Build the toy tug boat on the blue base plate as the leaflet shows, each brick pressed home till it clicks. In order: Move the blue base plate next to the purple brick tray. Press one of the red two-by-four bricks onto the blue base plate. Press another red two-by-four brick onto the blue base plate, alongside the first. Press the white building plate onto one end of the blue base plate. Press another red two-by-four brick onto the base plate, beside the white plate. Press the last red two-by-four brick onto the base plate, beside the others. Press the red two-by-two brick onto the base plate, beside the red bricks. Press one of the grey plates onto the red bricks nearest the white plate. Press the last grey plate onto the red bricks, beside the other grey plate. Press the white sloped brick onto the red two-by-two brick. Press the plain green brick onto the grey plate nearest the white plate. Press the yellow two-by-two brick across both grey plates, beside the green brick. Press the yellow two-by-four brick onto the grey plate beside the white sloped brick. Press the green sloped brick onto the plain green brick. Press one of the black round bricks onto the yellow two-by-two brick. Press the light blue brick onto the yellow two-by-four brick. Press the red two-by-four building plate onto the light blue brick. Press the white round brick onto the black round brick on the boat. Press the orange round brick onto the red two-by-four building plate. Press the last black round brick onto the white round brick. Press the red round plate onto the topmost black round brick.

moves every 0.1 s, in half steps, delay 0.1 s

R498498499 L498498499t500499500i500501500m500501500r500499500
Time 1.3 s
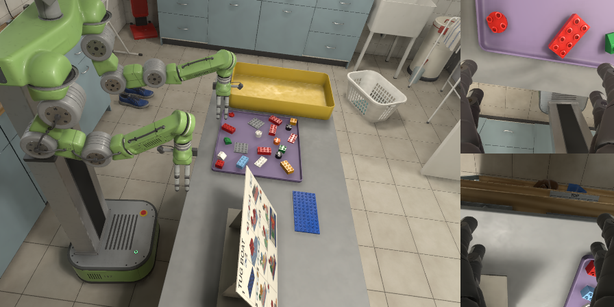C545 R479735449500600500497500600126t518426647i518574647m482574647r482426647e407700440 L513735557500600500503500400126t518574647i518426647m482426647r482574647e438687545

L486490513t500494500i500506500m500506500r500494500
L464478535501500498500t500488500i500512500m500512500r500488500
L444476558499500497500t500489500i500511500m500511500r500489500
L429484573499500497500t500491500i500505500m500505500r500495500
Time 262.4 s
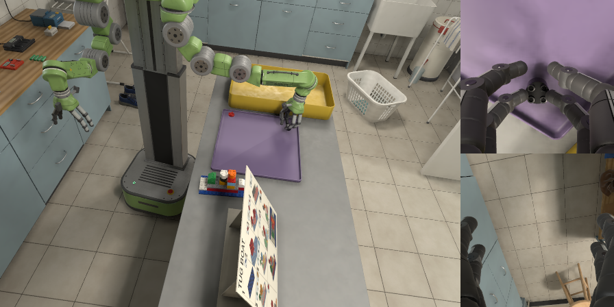C545 R353735511500600500597500477126t518426647i518574647m482574647r482426647e363699583 L597752552483598491452499588021t518518647i518482646m482482646r482518646e531687567

Lt500496499i500506499m500507498r500492498
Lt500494498i500510497m500511496r500488496
Lt500494498
Li500505498
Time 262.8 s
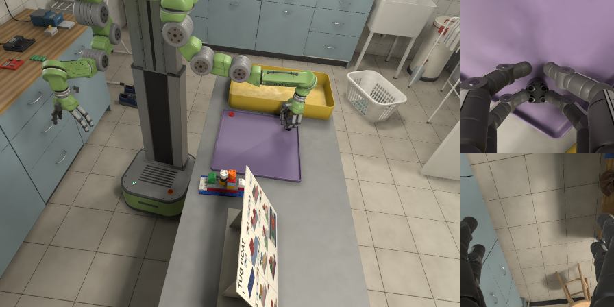C545 R353735511500600500597500477126t518426647i518574647m482574647r482426647e363699583 L597752553483598491452500588009t518513645i518488645m482483646r482518646e531687567

Lt500499499
hold
hold
L491480495e495502497
L484460484500502500500
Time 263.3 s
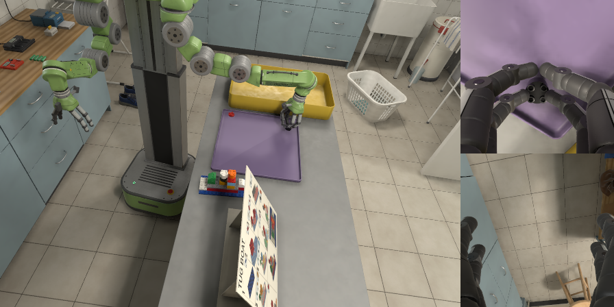C545 R353735511500600500597500477126t518426647i518574647m482574647r482426647e363699583 L597752552483598491452499588001t518510644i518493643m482483646r482517646e531687567

L465452460500508500500r500489496
L443456438499510502500
L432464425499512502500
L430474421499514502500
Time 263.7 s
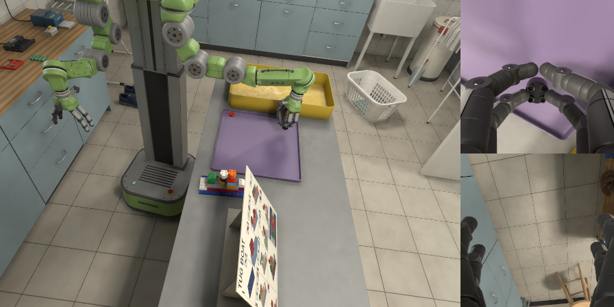C545 R353735511500600500597500477126t518426647i518574647m482574647r482426647e363699583 L588743542484598492456500590001t518510644i518493643m482483646r482517646e524687563

L430478421499514502500
L431480422501512503500
L431480422501512503500
L431478420499512502500
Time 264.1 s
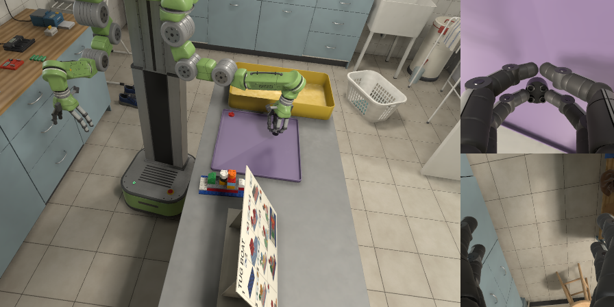C545 R353735511500600500597500477126t518426647i518574647m482574647r482426647e363699583 L573738525483598494465500594001t518510644i518493643m482483646r482517646e513687556

L430478421499514502500e467494470
L430478421499514502500
L431476420498512503500
L430476421498512503500
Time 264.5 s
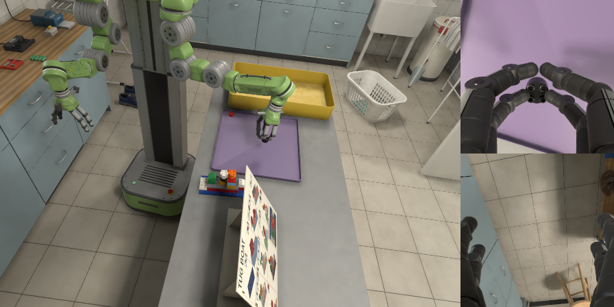C545 R353735511500600500597500477126t518426647i518574647m482574647r482426647e363699583 L558734507483598496475500597001t518510644i518493643m482483646r482517646e505685550

L431478422499514502500
L431478422499514502500
L431478422499512502500
L431478422499512502500e480488461
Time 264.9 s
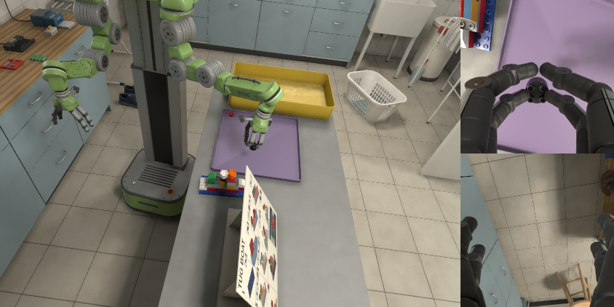C545 R353735511500600500597500477126t518426647i518574647m482574647r482426647e363699583 L543729490481598497485500599001t518510644i518493643m482483646r482517646e499681543

L431476422498512499500
L431478422498512499500
L431478422499514502500
L433478423499514502500e487490449
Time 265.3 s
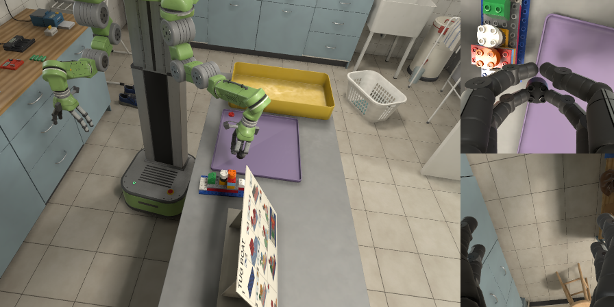C545 R353735511500600500597500477126t518426647i518574647m482574647r482426647e363699583 L528725472481598499494500600001t518510644i518493643m482484646r482517646e494678534

L437482428497512501500e486498451
Re499498497 L443488438497510501500e485496457
L461498460
L479508481498502499500
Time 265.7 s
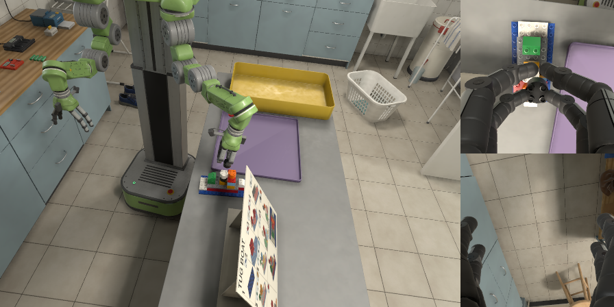C545 R353735511500600500597500477126t518426647i518574647m482574647r482426647e363699583 L516722457481598501503500600001t518510644i518493643m482484646r482517646e491675524

L491506495498502499500
hold
hold
hold
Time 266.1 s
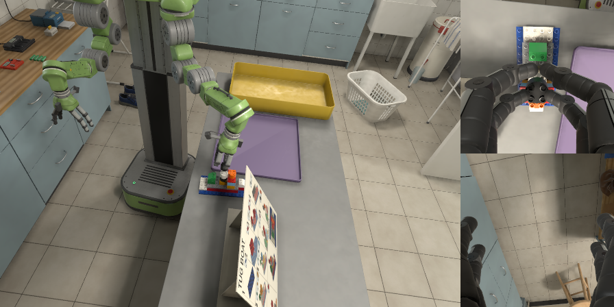C545 R353735511500600500597500477126t518426647i518574647m482574647r482426647e363699583 L514724455481598501504500600001t518510644i518493643m482484646r482517646e490676522

hold
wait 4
L498510503498500499500
L495522504
L495524504498500499500
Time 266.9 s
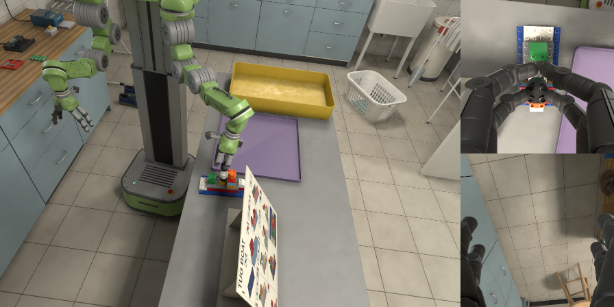C545 R353735511500600500597500477126t518426647i518574647m482574647r482426647e363699583 L514724455481598500503501600001t518510644i518493643m482484646r482517646e490677522

L499518502
L499512502
L499506502
L498502503
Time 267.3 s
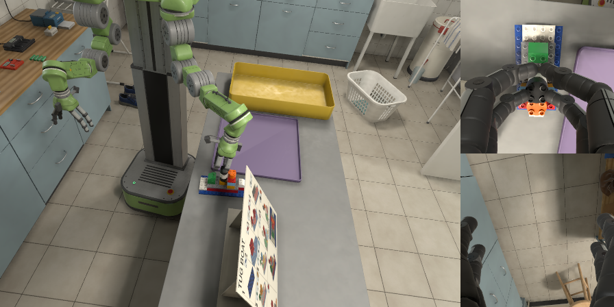C545 R353735511500600500597500477126t518426647i518574647m482574647r482426647e363699583 L514729455482598500503501600001t518510644i518493643m482484646r482517646e489681523

L500502504
hold
hold
L499508502
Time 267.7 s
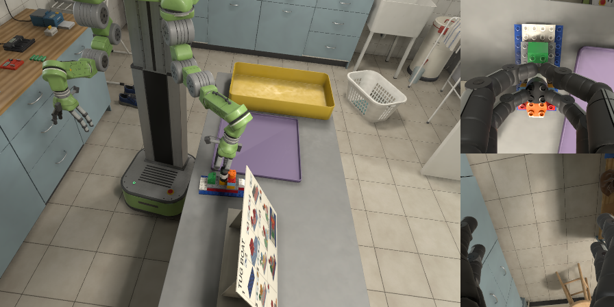C545 R353735511500600500597500477126t518426647i518574647m482574647r482426647e363699583 L514730456482598499503501600001t518510644i518493643m482484646r482517646e489681523

L499516502
L498520503
L496524503
L499524502
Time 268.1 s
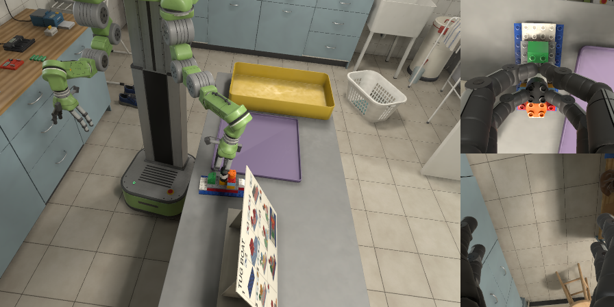C545 R352735511500600500597500477126t518426647i518574647m482574647r482426647e363699583 L514731456482598499503502600001t518510644i518493643m482484646r482517646e489682523

L499526502
L499526502
hold
L499518502
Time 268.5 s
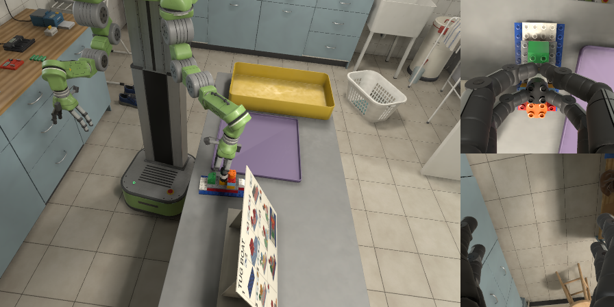C545 R352735512500600500597500477126t518426647i518574647m482574647r482426647e363699582 L514731455483599498503502600001t518510644i518493643m482484646r482518645e489683523

L499510502
L499504502
L498498503
L498498503
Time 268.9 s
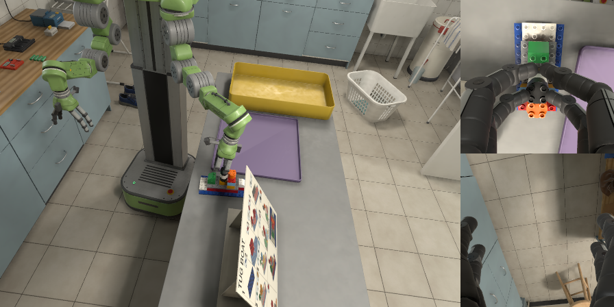C545 R353735511500600500597500477126t518426647i518574647m482574647r482426647e363699582 L514731455483598499503501600001t518510644i518493643m482484646r482518646e489682523

L498498503
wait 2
Li500499500
L498496503t500507502i500492502m500503498r500496498
Lt500519503i500480504m500490500r500510500
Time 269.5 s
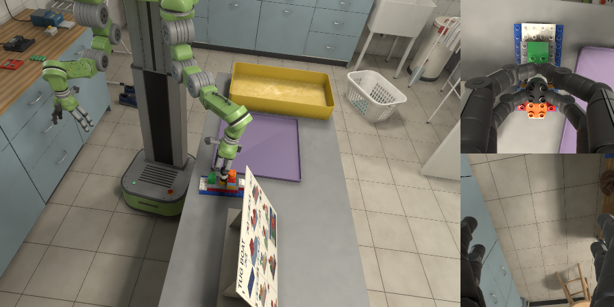C545 R353735511500600500597500477126t518426647i518574647m482574647r482426647e363699583 L514731456482598499503501600002t518510644i518492643m482483646r482517646e489682523

L499494502t500525502i500472503m500480500r500519500
Lt500520501i500477502m500480501r500520501
hold
L498496503
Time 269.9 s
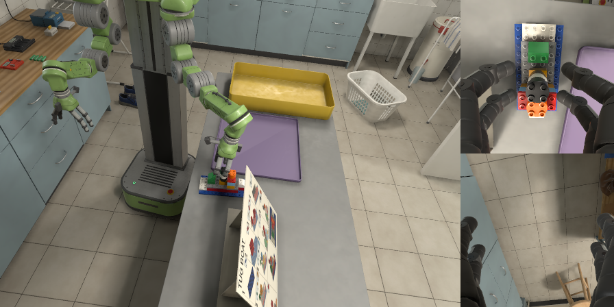C545 R353735511500600500597500477126t518426647i518574647m482574647r482426647e363699583 L514730455482598499503501600054t518535646i518466647m482466647r482534646e489681523

Lr500502500
hold
hold
L499478513499502497500t500494500i500506500m500506500r500494500
L499462530500506496500t500489500i500511500m500511500r500489500
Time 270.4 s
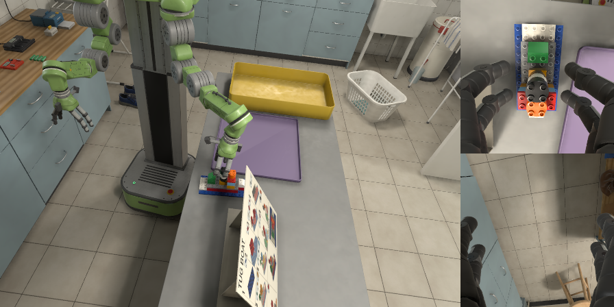C545 R353735511500600500597500477126t518426647i518574647m482574647r482426647e363699583 L514730456482598499503501600059t518537646i518463647m482463647r482537647e489681523

L500474562499516490500t500488500i500512500m500512500r500488500
L502496591499524486500t500489500i500512500m500512500r500488500
L505510606500528484500t500497499i500505499m500505499r500496499
L508518608500528484500t500494498i500510497m500510497r500490497
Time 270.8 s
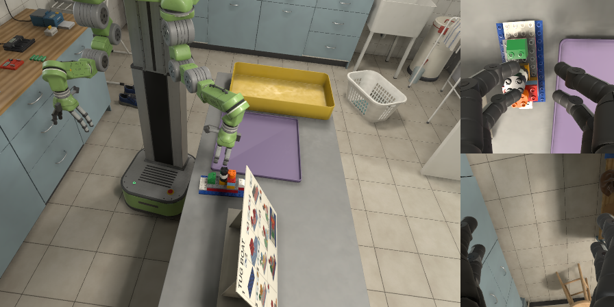C545 R353735511500600500597500477126t518426647i518574647m482574647r482426647e363699583 L515725467489599499514502599034t518524647i518475647m482475647r482525647e485682533

Re499498497 L514522605500530488500t500498500i500503500m500503500r500497500e470554573
L524524603500532491500t500498500i500504500m500504500r500497500
L534526599501532494500t500501501i500498501m500498501r500502501
L539528598502534497500t500499500i500502500m500502500r500498500
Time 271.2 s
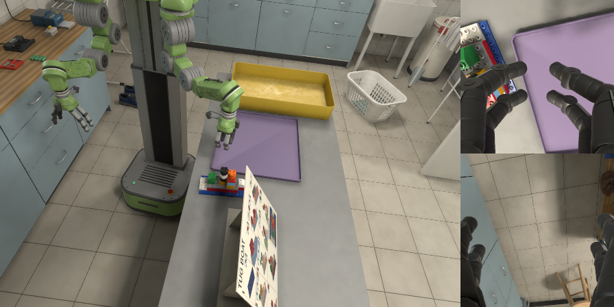C545 R352735511500600500597500477126t518426647i518574647m482574647r482426647e363699583 L519729490499600498536502593024t518521646i518481646m482481646r482520646e478693550

L536526599503534499500t500495499i500507498m500507498r500493498
L527524603503532499500t500499500i500501500m500501500r500499500
L513520606503528499500t500501501i500497501m500497501r500503501
L501518608502526501500
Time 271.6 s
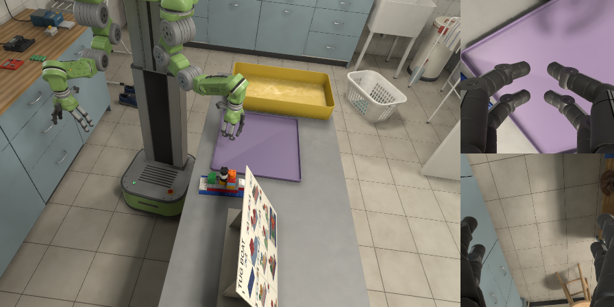C545 R353735511500600500597500477126t518426647i518574647m482574647r482426647e363699583 L526735511500600498558501582017t518518645i518485645m482485645r482516645e475701562

L492518608502524501500
L489518609504522500500
L490516607506524501500
L493518606507524504500
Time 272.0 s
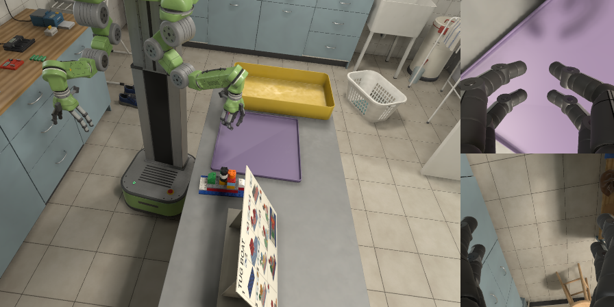C545 R352735511500600500597500477126t518426647i518574647m482574647r482426647e363699583 L526738534500600499571501570024t518520647i518480647m482480647r482520646e465705572

L496518605511524509500
L498518605516526512500
L500516601521526512500
L501516597525526512500
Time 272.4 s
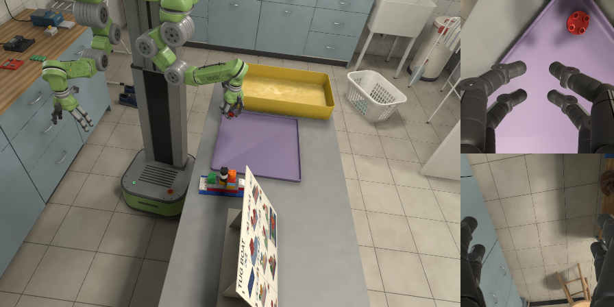C545 R352735511500600500597500477126t518426647i518574647m482574647r482426647e363699583 L525742556495600506583501556024t518520647i518480647m482480647r482521646e458703575

L500520590525524512500
L501522579522522510500
L502522554515516506500
L501518531508508502500
